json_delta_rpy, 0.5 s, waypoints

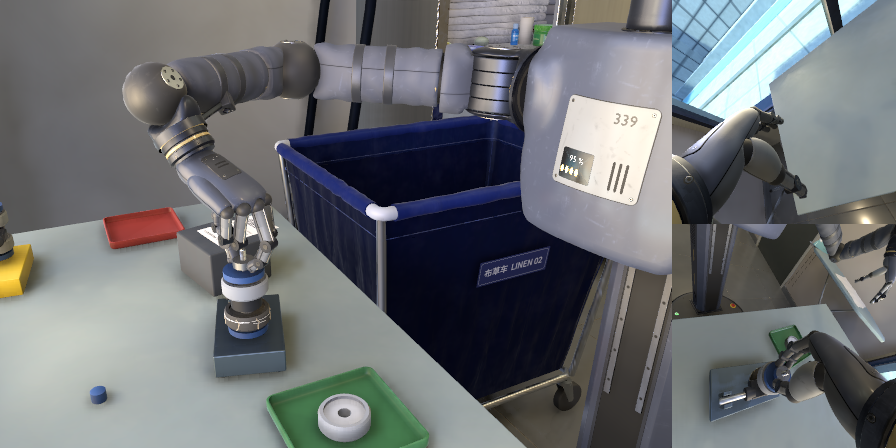R 522 -195 144, 0 -1 -100, -49 87 -1, 18, tips 14 30 125, 24 62 125, 6 65 125, -10 43 56, -22 42 51. L 465 362 230, 0 0 -100, -100 0 0, 96, tips 15 12 123, 21 -106 124, 4 -106 125, -13 -107 122, -28 -104 102. Base. Camera 764 431 465, -47 -79 -39, -86 52 -1

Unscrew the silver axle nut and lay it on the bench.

{"right": {"position": {"x": 3.5, "y": 2.9, "z": 0.8}, "rotation": {"roll": 0.1, "pitch": 0.1, "yaw": 13.2}, "grip": 0.03, "thumb": {"thumb_x": -1.5, "thumb_y": 16.9, "thumb_z": -5.5}, "index": {"index_x": -1.1, "index_y": -6.7, "index_z": -2.4}, "middle": {"middle_x": -0.6, "middle_y": -9.6, "middle_z": -3.2}, "ring": {"ring_x": -0.3, "ring_y": -0.6, "ring_z": 0.1}, "little": {"little_x": 0.7, "little_y": -0.8, "little_z": -0.1}}, "left": {"position": {"x": 1.0, "y": 1.0, "z": -0.9}, "rotation": {"roll": -0.1, "pitch": 0.1, "yaw": 0.0}}}
